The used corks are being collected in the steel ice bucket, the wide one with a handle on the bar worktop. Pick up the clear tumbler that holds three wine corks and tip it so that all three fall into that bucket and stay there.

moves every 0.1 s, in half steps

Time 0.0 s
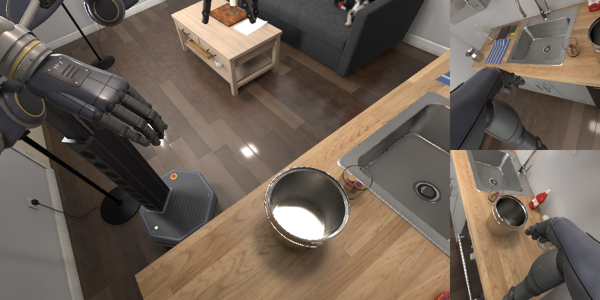C556 R452566310500600500598500481096t515488623i521606624m504606625r487607622l472604602e393552254 L495566389500600500402500518096t515512623i521394624m504394625r487393622l472396602e467547466

R496498501 L496500501
R496500501
R498506501e502508499 L498506501e500508500
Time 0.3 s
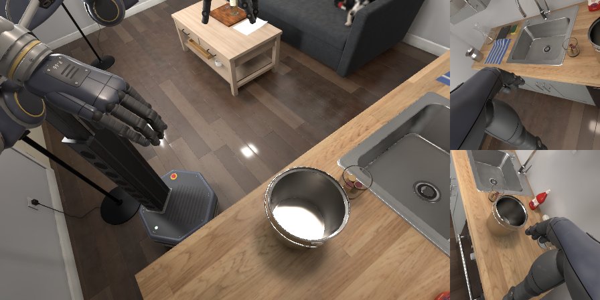C556 R452566310500600500598500482096t515488623i521606624m504606625r487607622l472604602e393552254 L495567389500600500402500518096t515512623i521394624m504394625r487393622l472396602e467547466

R499514503e503516501 L499514503e500516500
R499520503e503522501 L499520503e500524500
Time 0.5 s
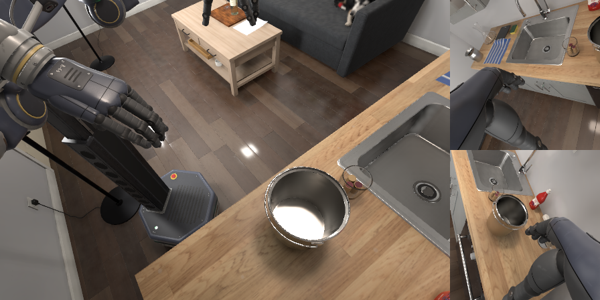C556 R452568310500600500598500481096t515488623i521606624m504606625r487607622l472604602e393554254 L495568389500600500402500518096t515512623i521394624m504394625r487393622l472396602e467549466

R499526503e502528499 L498526501e502530499
R496534501e502534499 L496534501e502536499
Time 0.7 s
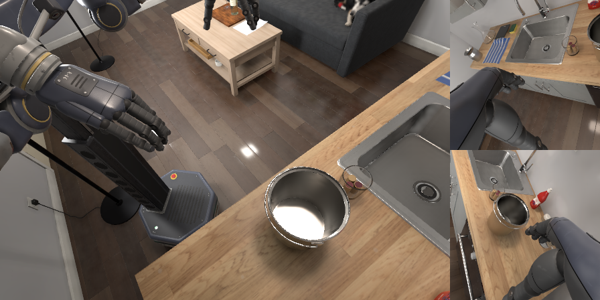C556 R452571310500600500598500481096t515488623i521606624m504606625r487607622l472604602e393557254 L496571389500600500402500518096t515512623i521394624m504394625r487393622l472396602e467552466

R496540501e500540500 L496540501e501540502
R496546501e500544500 L496546501e501544502
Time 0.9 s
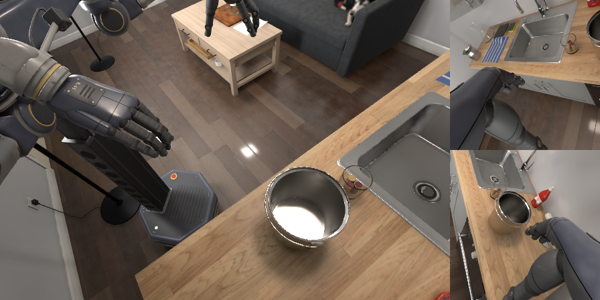C556 R452576310500600500598500481096t515488623i521606624m504606625r487607622l472604602e393561254 L495576389500600500402500518096t515512623i521394624m504394625r487393622l472396602e467557466

R498546501e500544500 L498546501e501544502
R498540501e500540500 L499538503e500540500
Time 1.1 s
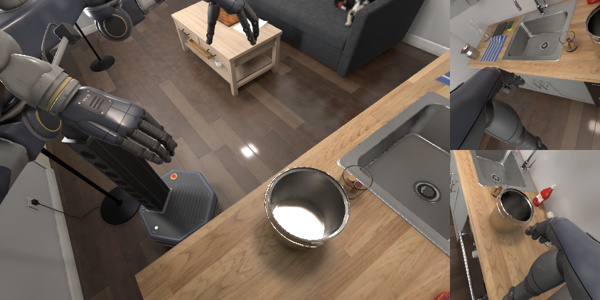C556 R452581310500600500598500481096t515488623i521606624m504606625r487607622l472604602e393566254 L495581389500600500402500518096t515512623i521394624m504394625r487393622l472396602e467562466

R497538503e500540500 L499538503e500540500
R497540503e502542499 L496540501e500544500
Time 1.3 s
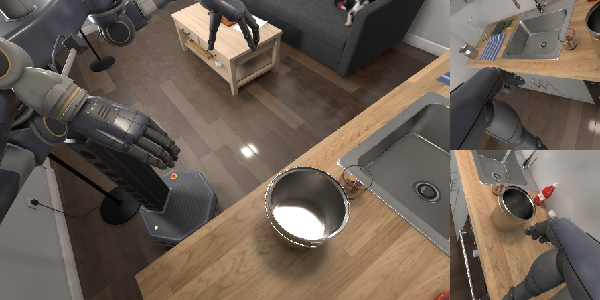C556 R452586310500600500598500481096t515488623i521606624m504606625r487607622l472604602e393571254 L496586389500600500402500518096t515512623i521394624m504394625r487393622l472396602e467566467

R496540501e503542501 L496540501e502544499
R498536501e502538499 L498536501e502540499
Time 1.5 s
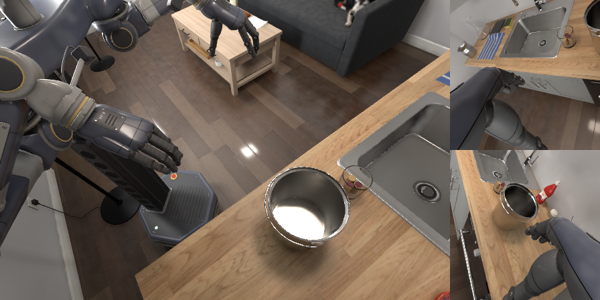C556 R452590310500600500598500481096t515488623i521606624m504606625r487607622l472604602e393576254 L495590389500600500402500518096t515512623i521394624m504394625r487393622l472396602e467571466

R498534501e502536499 L498534501e500536500
R496534501e503536501 L496536501e500536500
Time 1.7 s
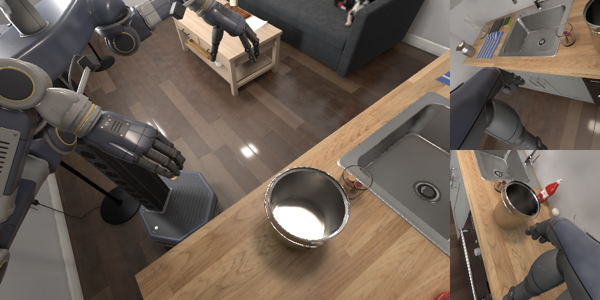C556 R452594310500600500598500481096t515488623i521606624m504606625r487607622l472604602e393580254 L495594389500600500402500519096t515512623i521394624m504394625r487393622l472396602e467575466

R496534501e502536499 L496536501e500538500
R499536503e500536500 L498534501e500538500
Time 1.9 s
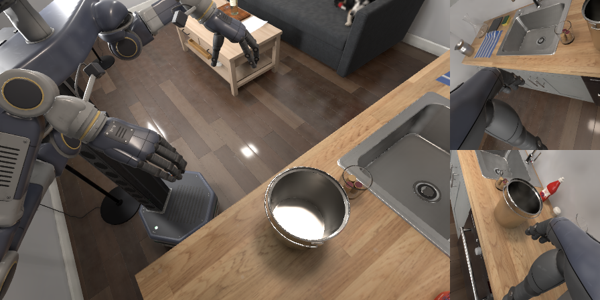C556 R452598310500600500598500481096t515488623i521606624m504606625r487607622l472604602e393584254 L495599389500600500402500518096t515512623i521394624m504394625r487393622l472396602e467579467

R499540503e500540500 L498538501e500540500
R498538501e503542501 L498540501e500542500
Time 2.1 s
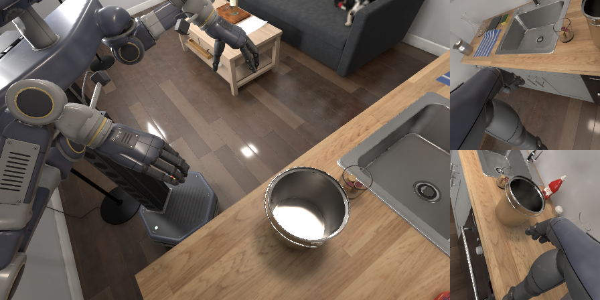C556 R452603310500600500598500482096t515488623i521606624m504606625r487607622l472604602e393588254 L495603389500600500402500518096t515512623i521394624m504394625r487393622l472396602e467583466

R498540501e503542501 L499540503e500544500
R496544501e502544499 L497542503e500546500
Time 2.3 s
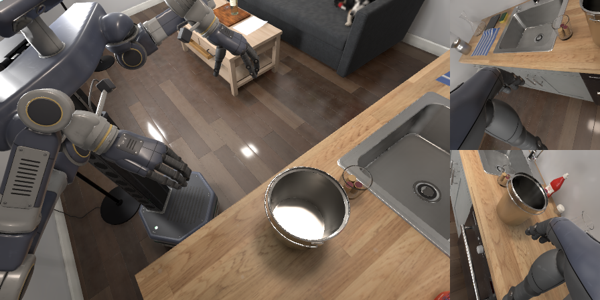C556 R452608310500600500598500482096t515488623i521606624m504606625r487607622l472604602e393593254 L495608389500600500402500518096t515512623i521394624m504394625r487393622l472396602e467588466

R496540501e502542499 L496542501e500544500
R498540501e502542499 L498542501e500542500
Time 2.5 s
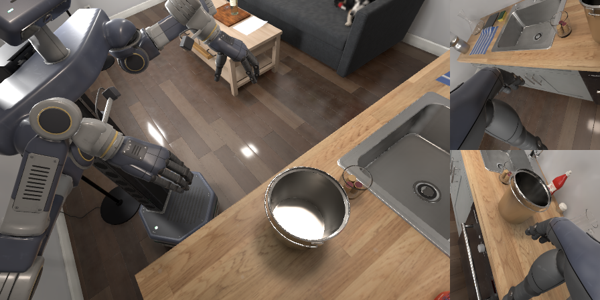C556 R452612310500600500598500481096t515488623i521606624m504606625r487607622l472604602e393598254 L495613389500600500402500518096t515512623i521394624m504394625r487393622l472396602e467593467

R499540503e502540499 L498540501e500542500
R499542503e500542500 L498540501e500542500
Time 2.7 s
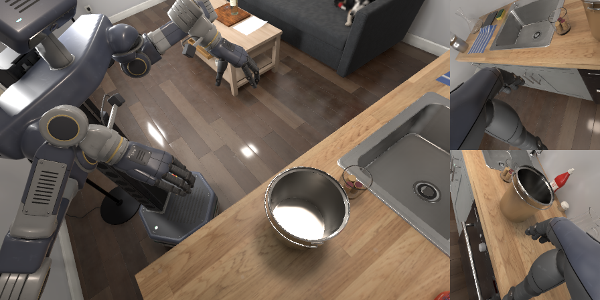C556 R452617310500600500598500481096t515488623i521606624m504606625r487607622l472604602e393602254 L495617389500600500402500518096t515512623i521394624m504394625r487393622l472396602e467597467

R496542501e500544500 L498542501e500544500
R496542501e502544499 L499542503e500546500
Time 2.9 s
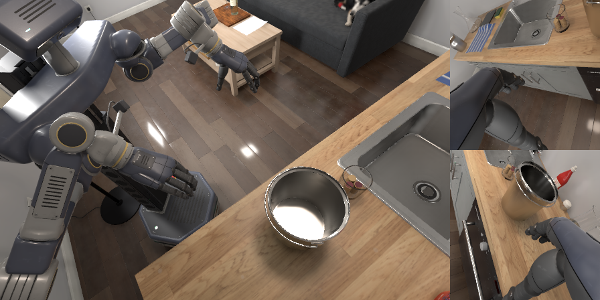C556 R452622310500600500598500482096t515488623i521606624m504606625r487607622l472604602e393607254 L495622389500600500402500518096t515512623i521394624m504394625r487393622l472396602e467602466

R498538501e503542501 L497538503e502544499
R498538501e502540499 L496538501e500542500
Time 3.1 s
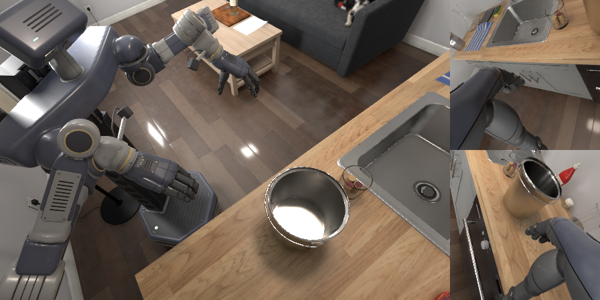C556 R452627310500600500598500481096t515488623i521606624m504606625r487607622l472604602e393612254 L495627390500600500402500518096t515512623i521394624m504394625r487393622l472396602e467607466

R498540501e502540499 L498540501e500540500
R499538503e502538499 L498538501e500538500
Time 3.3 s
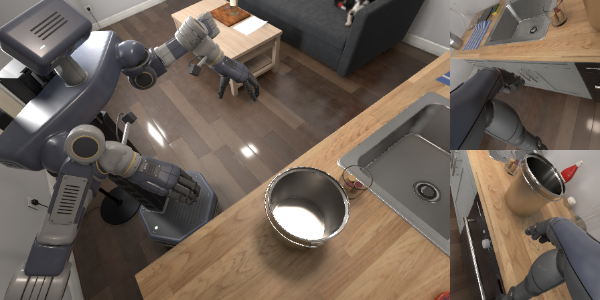C556 R452631310500600500598500481096t515488623i521606624m504606625r487607622l472604602e393616254 L495631389500600500402500518096t515512623i521394624m504394625r487393622l472396602e467611466

R499536503e503538501 L498536501e500538500
R496540501e500542500 L498542501e500544500
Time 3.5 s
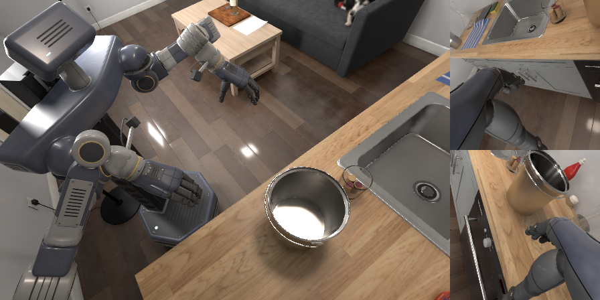C556 R452635310500600500598500481096t515488623i521606624m504606625r487607622l472604602e393621254 L495635389500600500402500518096t515512623i521394624m504394625r487393622l472396602e467616466

R496542501e500544500 L498542501e502546499
R498540501e502542499 L496540501e502542499
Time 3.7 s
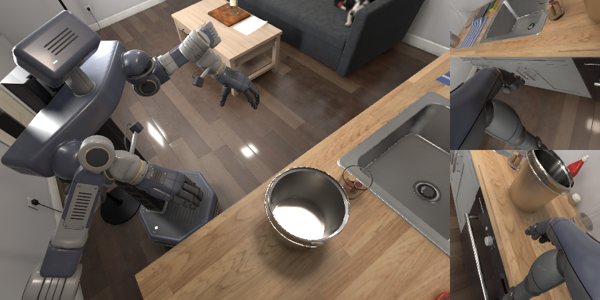C556 R452640310500600500598500481096t515488623i521606624m504606625r487607622l472604602e393625254 L495640389500600500402500518096t515512623i521394624m504394625r487393622l472396602e467621466

R498534501e502536499 L498534501e500536500
R498536501e500536500 L499536503e500538500
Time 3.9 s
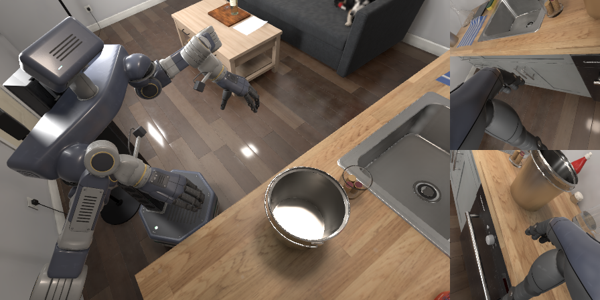C556 R452644310500600500598500482096t515488623i521606624m504606625r487607622l472604602e393630254 L495644389500600500402500518096t515512623i521394624m504394625r487393622l472396602e467625466

R498536501e500536500 L499536503e500538500
R499534503e502536499 L498534501e500536500
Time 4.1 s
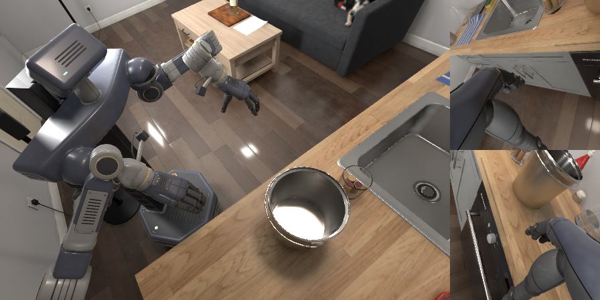C556 R452648310500600500598500482096t515488623i521606624m504606625r487607622l472604602e393634254 L495649389500600500402500518096t515512623i521394624m504394625r487393622l472396602e467629466

R499532503e503534501 L498530501e499534498
R498526501e505532502 L496526501e499532498
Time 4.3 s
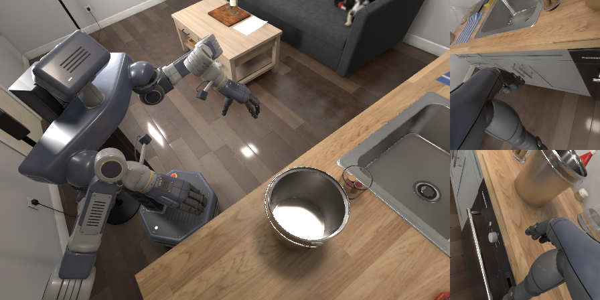C556 R452652310500600500598500481096t515488623i521606624m504606625r487607622l472604602e393637254 L495652389500600500402500518096t515512623i521394624m504394625r487393622l472396602e467633466

R496518501e503524501 L496518501e499524498
R496510501e503512501 L498512501e501516497
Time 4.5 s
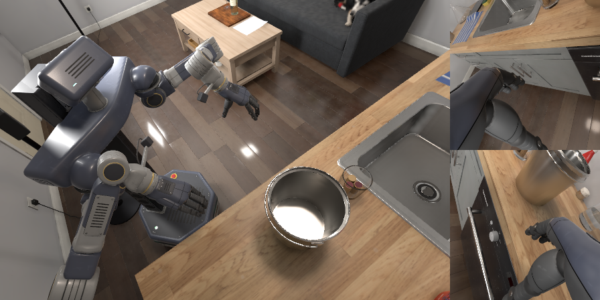C556 R452654310500600500598500482096t515488623i521606624m504606625r487607622l472604602e393640254 L495654389500600500402500518096t515512623i521394624m504394625r487393622l472396602e467635466

R498504501
hold
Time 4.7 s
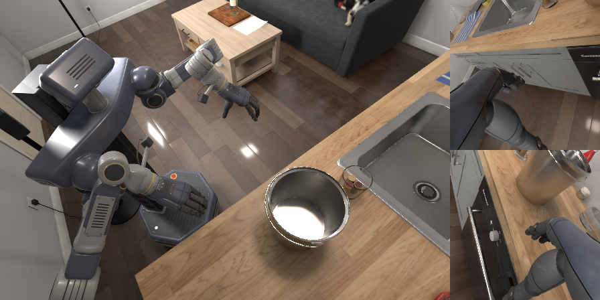C556 R452655310500600500598500481096t515488623i521606624m504606625r487607622l472604602e394641254 L495655389500600500402500518096t515512623i521394624m504394625r487393622l472396602e467636466

hold
hold
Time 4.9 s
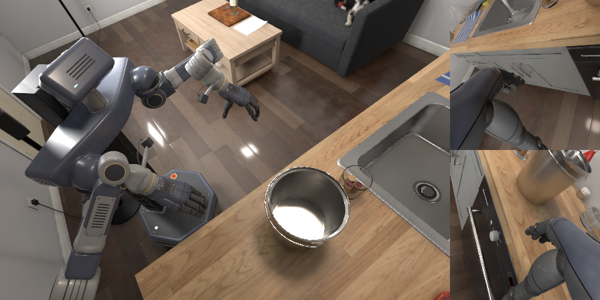C556 R452655310500600500598500481096t515488623i521606624m504606625r487607622l472604602e394641254 L495655389500600500402500518096t515512623i521394624m504394625r487393622l472396602e467636466

L515498490491496499500
L536496476481492496500
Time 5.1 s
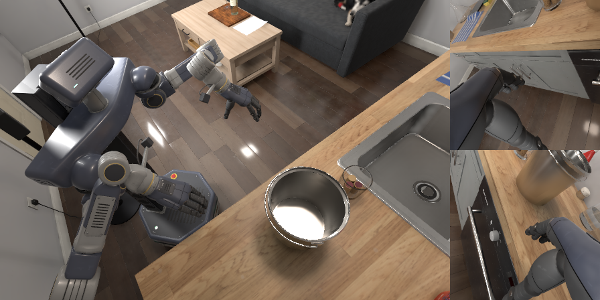C556 R452655310500600500598500481096t515488623i521606624m504606625r487607622l472604602e394641254 L498655387500600495401501516096t515512623i521394624m504394625r487393622l472396602e467637466

L553492465474488495500
L561488457468486495500e511520485
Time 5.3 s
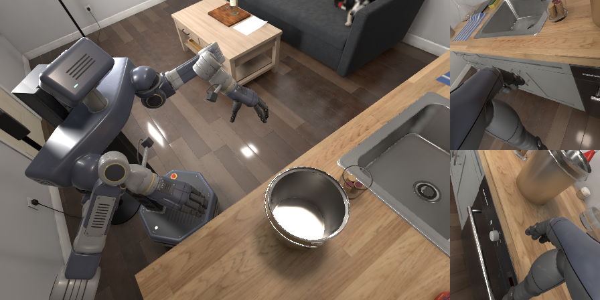C556 R452655310500600500598500481096t515488623i521606624m504606625r487607622l472604602e394641254 L505654383503599485401504511096t515512623i521394624m504394625r487393622l472396602e469639464

L566484453466486494500
L566482453466484494500
